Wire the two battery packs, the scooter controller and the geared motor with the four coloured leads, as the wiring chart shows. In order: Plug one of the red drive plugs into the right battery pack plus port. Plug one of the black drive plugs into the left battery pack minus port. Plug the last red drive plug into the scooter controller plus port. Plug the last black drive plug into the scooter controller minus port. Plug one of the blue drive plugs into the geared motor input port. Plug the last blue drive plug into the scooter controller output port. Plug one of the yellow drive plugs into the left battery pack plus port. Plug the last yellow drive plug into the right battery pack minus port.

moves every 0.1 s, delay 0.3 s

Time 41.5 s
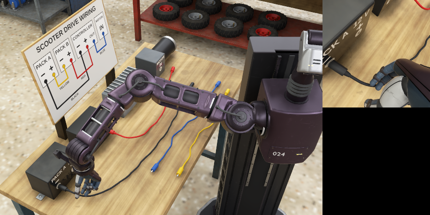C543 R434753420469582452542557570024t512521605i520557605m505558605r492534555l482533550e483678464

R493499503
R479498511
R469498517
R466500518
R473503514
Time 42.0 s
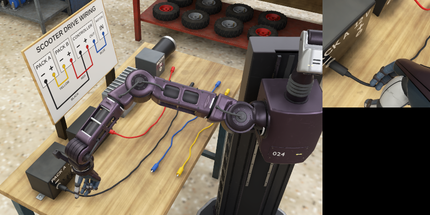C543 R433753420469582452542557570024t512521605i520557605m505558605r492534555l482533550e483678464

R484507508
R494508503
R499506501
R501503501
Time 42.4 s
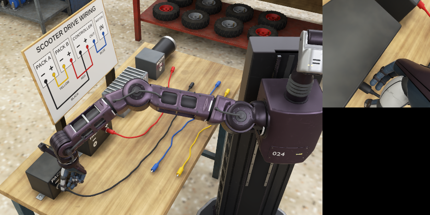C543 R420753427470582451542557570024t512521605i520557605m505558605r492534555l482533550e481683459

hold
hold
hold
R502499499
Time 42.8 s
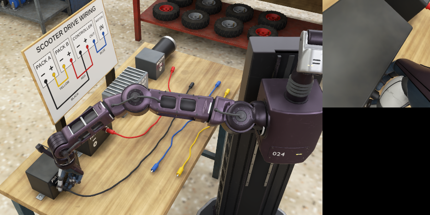C543 R418756428469582451542557570024t512521605i520557605m505558605r492534555l482533550e481685457

R502499499500500501500t501506500i500494500m500495500
hold
Rm500495500
Rt500503499i500498499m500499499
Rt501507498i499497499m500497499r500500499l500500499
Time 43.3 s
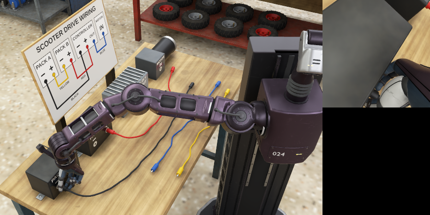C543 R418756428469582451542558570019t512524605i520554606m505555605r492534555l482533550e481685458

Rt501511496i499495498m500495498r500500497l500500498
Rt501511496m500495498l501500498
R501499499500501501500t501511497i499494499m500495498l501500498
R500499499501502502500r500500498l501500498
Ri499495498r500500498
Rr500500498l500500498
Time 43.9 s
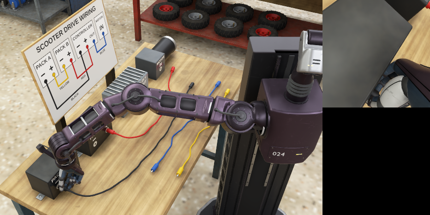C543 R418756428469582451542558570012t513527604i520551605m505553605r492534553l482533549e481685458

hold
Ri500494498r500500498l500500498
R501499500
hold
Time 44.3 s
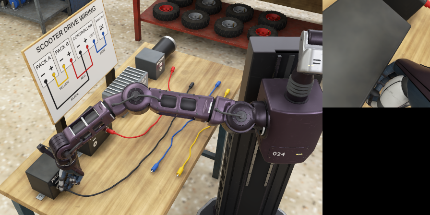C543 R418756427467581453542558570012t512528604i519551605m505553605r492534550l482533546e481685458

Rr500501498l500501499
Rt503520492i498489496m499490495r499501499
Rt505533482i497482492m499483491
R500499500t506538476i496479490m499480489r500501500
R498498501t507538476m499480489r500501499l500501499
R496498503i494479490
R496498503t507537477m499479489
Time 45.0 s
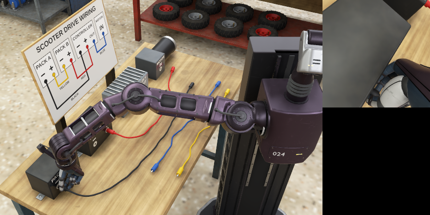C543 R418756427467581453542558570011t512529604i521551605m505552604r491535548l482534544e481685458

R495498504
R494498504
R495498504
R494498504
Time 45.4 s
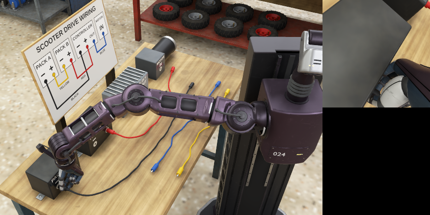C543 R417756428467582453542558570010t511530603i521551605m505552605r492536547l482535543e481685457

R496499504
R498499502
R500499501
Rt508537476m500480489r500501500
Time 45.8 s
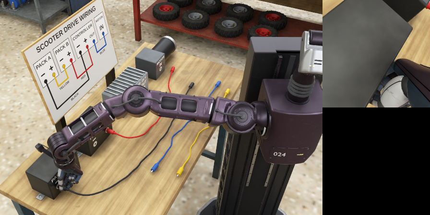C543 R417756428468582452542558570010t510530603i520551605m504553605r492536547l482535543e480686456

hold
hold
R502499500
R505499499
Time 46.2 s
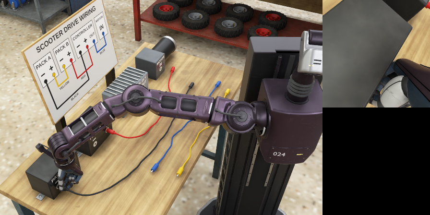C543 R417756428467582453542558570010t511530603i520551605m504552605r492536547l482535543e481686457

R505499499
Rt504530484i497484493m500485492
Rt501511496i499495498m500495498
Rt500499500i500501500m499501500
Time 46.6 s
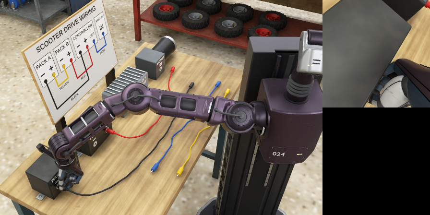C543 R417756428466581453542558570010t512529603i521551605m505552605r492536547l482535543e481685458

Rt499497500i499503500m499503500
Rt499496500i500505500m499505500
Rt499494500i499506500m500506500r500498502l501498502
Rt500495500i499503500m500503500r500499502l500499502
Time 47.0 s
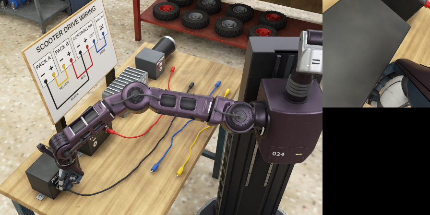C543 R418756428466581453542558570013t513527604i521552605m505553605r492536547l482535543e481684458

Rm501500500r500498505l500498505
Rt501499500r500499503l500499504
R503499498l500500502
R505499498r500500502l501500501
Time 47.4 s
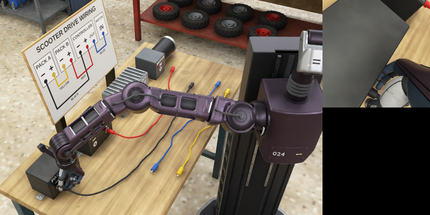C543 R418756427466581453542558570024t512522604i520557605m505559605r492535549l482534545e481684458

R504498498l501500501
Rl501499502
Rr500500502
Rl500500501
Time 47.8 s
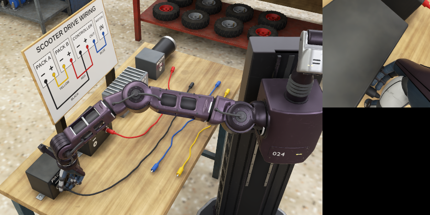C543 R419756427467581453542558570024t513521604i520557605m505557605r492534552l482533548e481684459

Rr500500502
R505493499t500499500i500502500m500501500
R510480498
R519466496501501502500
R530457491503504506500e513461517
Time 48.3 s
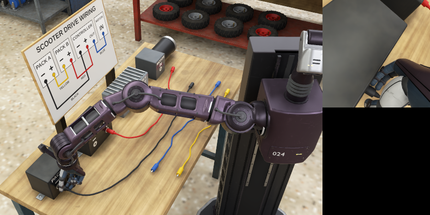C543 R419755427467581453542558570024t513521604i520557605m505557605r492534555l482533550e481684459

R540454485505506509500
R546457480506508512500
R544467480505507511500e518459497
R538479483504505508500e515467492
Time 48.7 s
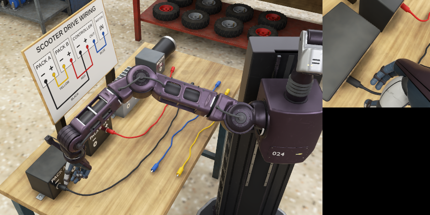C543 R428742425461581456541558570026t512520604i520559605m506558605r492534555l482533550e484674465

R527489488502503504500e509480492
R513496494
hold
hold
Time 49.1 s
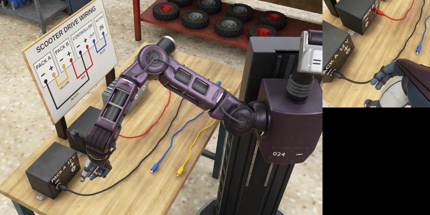C543 R444730418446577465539559571026t512520604i520559605m506558605r492534555l482533550e492657465

hold
hold
R501494499e499496500
R501486500e499488500
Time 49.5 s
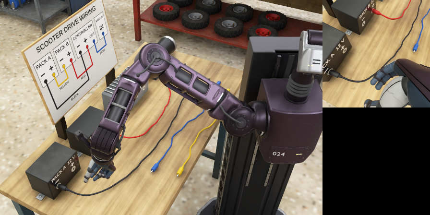C543 R445729417446577466539559570026t512520604i520559605m506558605r492534555l482533550e493655464

R501478500e500480500
R502474500e500477500
R501473499e500477500
R501477499e499479499
R501484499e498482498
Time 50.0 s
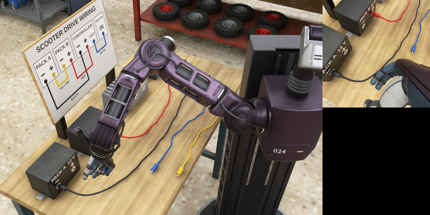C543 R445725418446577466539559570026t512520604i520559605m506558605r492534555l482533550e493650465

hold
hold
hold
hold
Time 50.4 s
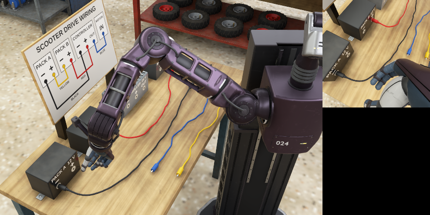C543 R445715417446577466539559570026t512520604i520559605m506558605r492534555l482533550e493641465

hold
R501499500 B499500499
B493502494
B483504485
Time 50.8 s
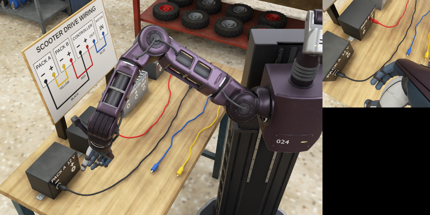C543 R445715417446577466539559570026t512520604i520559605m506558605r492534555l482533550e493640464

B472507475
B462509466
B454512458
B447514451
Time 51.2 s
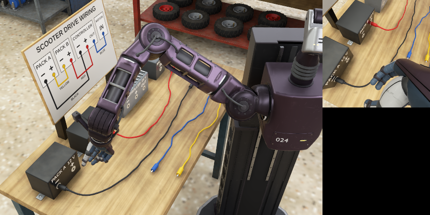C543 R445715425445577468541559570026t512520604i520559605m506558605r492534555l482533550e494640470

B442515446
B436517442
B435518440
B434518440
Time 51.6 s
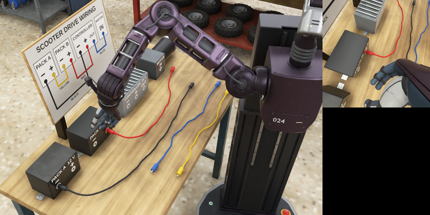C543 R446715459442577473548559564026t512520604i520559605m506558605r492534555l482533550e500640499

B438517443
B440516445
B447514451
B453512457
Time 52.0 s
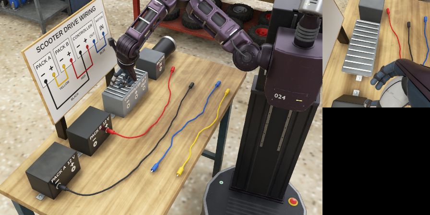C543 R457715512438577483559559555026t512520604i520559605m506558605r492534555l482533550e517640542

B462510465
B470507473
B481504483
hold
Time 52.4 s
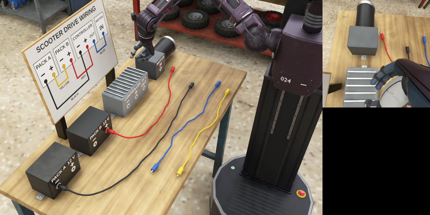C543 R474715558436577493567559545026t512520604i520559605m506558605r492534555l482533550e536640576

hold
hold
hold
hold
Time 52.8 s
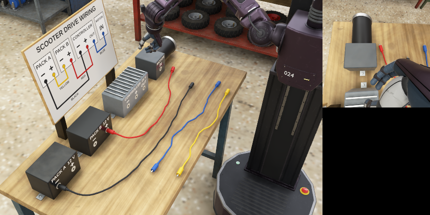C543 R480715570436577496568559542026t512520604i520559605m506558605r492534555l482533550e544640588

hold
hold
hold
R501500499
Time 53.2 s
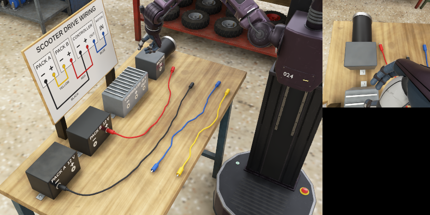C543 R480715570436577496569559542026t512520604i520559605m506558605r492534555l482533550e544640587

R505505500500501497500
R514516503499503491500e495502496
R528531507498507483500e491502492
R542542513497512477500e488503489
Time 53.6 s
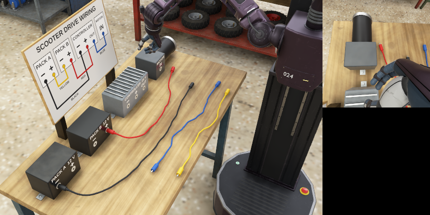C543 R480715569436577496569559542026t512520604i520559605m506558605r492534555l482533550e544640587

R554546517495517472500e485505488
R561544521495521471500e484506486
R562536522496525473500e483508486
R557528522498527477500e484510487
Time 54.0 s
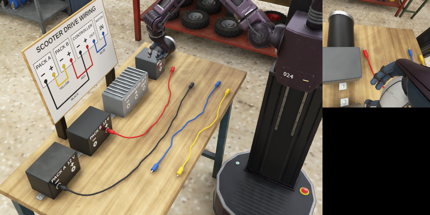C543 R493729574457590500586541531026t512520604i520559605m506558605r492534555l482533550e541641585

R547519521499526482500e486509489
R536512518501522488500e489509492
R523506513502516493500e493506495
R513503507501510496500e495505497
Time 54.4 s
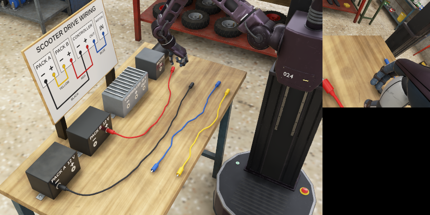C543 R517743583491600504600509497026t512520604i520559605m506558605r492534555l482533550e536643579

R505501502
hold
hold
R495501504501499502500
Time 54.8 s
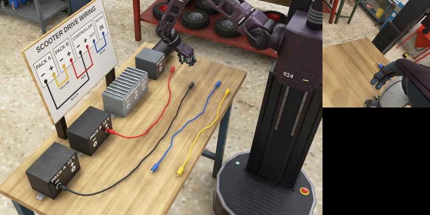C543 R526746588501600505597500477026t512520604i520559605m506558605r492534555l482533550e532645577

R488503509502499503500
R481506514502500506500
R478510516502500508500
R478516517502499509500
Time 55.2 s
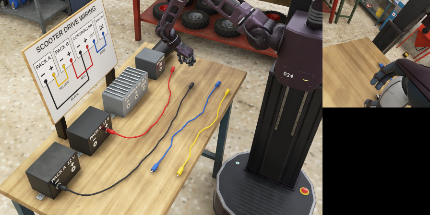C543 R525746589500600506597501477026t512520604i520559605m506558605r492534555l482533550e532646577

R480522515503499509500
R484525511
R490525507501500503500
R495521503
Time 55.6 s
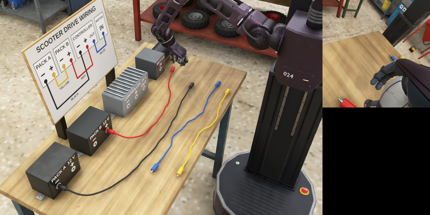C543 R515752596490599509597512478026t512520604i520559605m506558605r492534555l482533550e531650578

R499515500
R504508498
R509503497500500500500
R511499497500500499500
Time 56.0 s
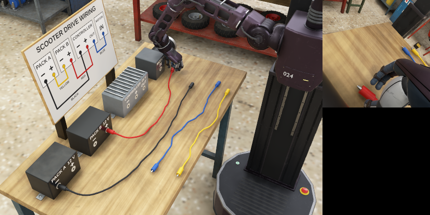C543 R511761599486599510596515478026t512520604i520559605m506558605r492534555l482533550e528660580

R511499497500500498500
R510500497500500496500
R510500497499500495500
R510501496499500495500t500501500
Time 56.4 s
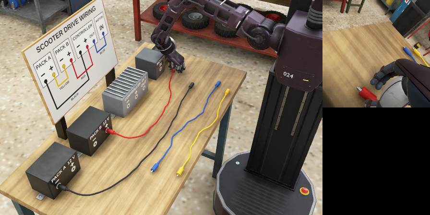C543 R514763598487599510596515478026t512520604i520559605m506558605r492534555l482533550e528660580

R511501496499500494500
R511501497498500493500
R509500497498500493500
R504501498
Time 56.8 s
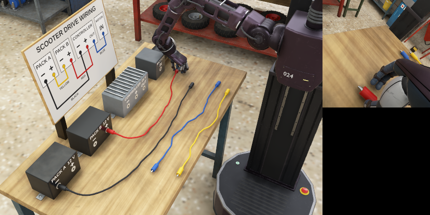C543 R518763597493599509597508478027t512520604i520559605m506558605r492534555l482533550e527661580

R500501499500500498500
hold
R500500499
hold
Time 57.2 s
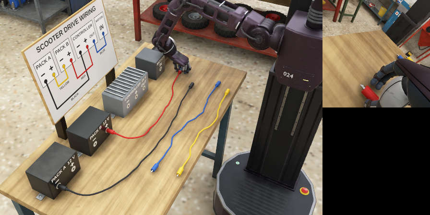C543 R521763597501600507598501478026t512520604i520559605m506558605r492534555l482533550e527663580

hold
hold
R498500499t500501500
R497500499t501506499i500497499m500498499r500500499l500500499
R497500499t501510498i499495499m500495499r500500497l500500498
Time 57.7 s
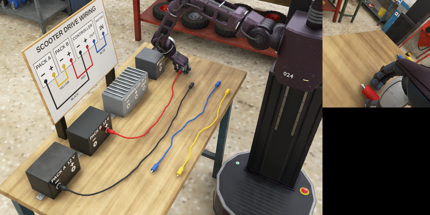C543 R521764597501600507598500478026t512520604i520559605m506558605r492534555l482533550e527664580

Rt501510498l501500498
Rt500507498i500496499m500496499l501500498
Rt500505499i500496500m500497500r500500498l501501498
Rr500500498
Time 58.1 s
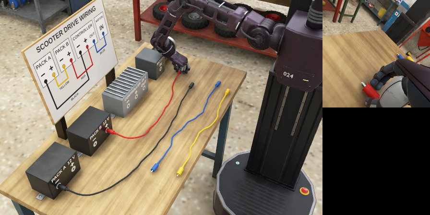C543 R520764597501600507598500478019t513525603i520556604m506556604r492534554l482533549e526664580

R501498498t501505499i499495499m499497499r500500498l500500498
R500489495t501506499m499496499r500500498l500500498
R498479491499499501500t501507499r500500498
R496473483496494506500t501508498i500496499r500500498l500500498
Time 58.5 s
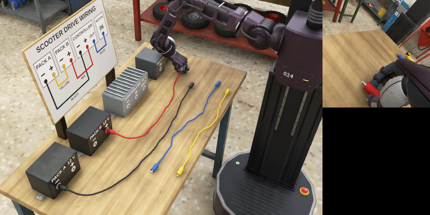C543 R520764597501600507598500478013t513529603i520555605m506553604r492534552l483533546e526665580

R495473474493488512500i500495499r500501498l500501499
R492476464491482517500t501509497m500496499l500501499
R490480459492478518500
R487485454494476517500
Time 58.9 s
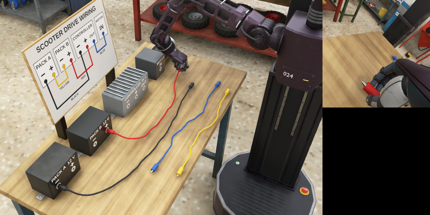C543 R519757593498600504598503481012t513528604i519554604m505552604r492534549l482533544e528657579

R486489452497475515500m500495498r499501499l500501499
R484492449499474514500
R483495448500474513500
R482498448501474511500
